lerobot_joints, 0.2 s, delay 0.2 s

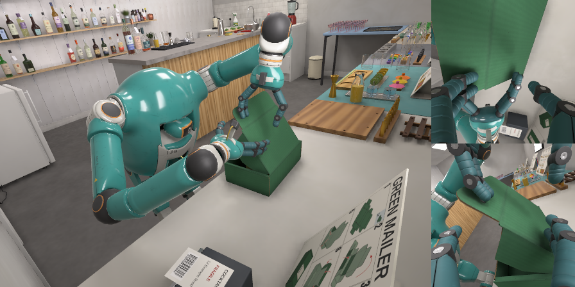R joints 77 43 -20 93 127 -74 55, 489 4 981, -30 94 -16, 91 24 -34, 126, tips 0 -75 145, 12 74 147, -12 73 145. L joints 136 47 -71 73 -63 104 78, 527 40 1033, -13 -14 -98, 95 26 -17, 79, tips 0 49 146, 12 -46 147, -12 -48 147. Torso joints 343. Base. Camera 952 -505 1326, -67 58 -47, 69 72 -11
{"right_j1.pos": 76.8, "right_j2.pos": 43.1, "right_j3.pos": -20.0, "right_j4.pos": 93.1, "right_j5.pos": 126.7, "right_j6.pos": -74.4, "right_j7.pos": 54.5, "right_grip.pos": 100, "right_thumb_x.pos": 0.0, "right_thumb_y.pos": -74.8, "right_thumb_z.pos": 145.2, "right_index_x.pos": 11.5, "right_index_y.pos": 73.6, "right_index_z.pos": 146.5, "right_middle_x.pos": -11.5, "right_middle_y.pos": 73.2, "right_middle_z.pos": 145.5, "left_j1.pos": 136.0, "left_j2.pos": 47.5, "left_j3.pos": -71.3, "left_j4.pos": 73.1, "left_j5.pos": -62.7, "left_j6.pos": 103.9, "left_j7.pos": 78.3, "left_grip.pos": 63, "left_thumb_x.pos": 0.0, "left_thumb_y.pos": 48.8, "left_thumb_z.pos": 145.8, "left_index_x.pos": 11.5, "left_index_y.pos": -46.3, "left_index_z.pos": 146.8, "left_middle_x.pos": -11.5, "left_middle_y.pos": -48.1, "left_middle_z.pos": 146.5, "t1.pos": 342.6, "forward.pos": 0.0, "left.pos": 0.0, "turn_left.pos": 0.0}

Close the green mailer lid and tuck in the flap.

{"right_j1.pos": 76.4, "right_j2.pos": 44.1, "right_j3.pos": -18.9, "right_j4.pos": 92.2, "right_j5.pos": 127.8, "right_j6.pos": -76.1, "right_j7.pos": 53.8, "right_grip.pos": 100, "right_thumb_x.pos": 0.0, "right_thumb_y.pos": -75.0, "right_thumb_z.pos": 145.8, "right_index_x.pos": 11.5, "right_index_y.pos": 73.6, "right_index_z.pos": 146.8, "right_middle_x.pos": -11.5, "right_middle_y.pos": 74.2, "right_middle_z.pos": 146.7, "left_j1.pos": 135.9, "left_j2.pos": 47.6, "left_j3.pos": -71.2, "left_j4.pos": 73.4, "left_j5.pos": -62.7, "left_j6.pos": 103.7, "left_j7.pos": 78.3, "left_grip.pos": 64, "left_thumb_x.pos": 0.0, "left_thumb_y.pos": 48.4, "left_thumb_z.pos": 145.7, "left_index_x.pos": 11.5, "left_index_y.pos": -48.8, "left_index_z.pos": 146.8, "left_middle_x.pos": -11.5, "left_middle_y.pos": -47.9, "left_middle_z.pos": 146.8, "t1.pos": 342.6, "forward.pos": -0.1, "left.pos": -0.1, "turn_left.pos": 0.0}
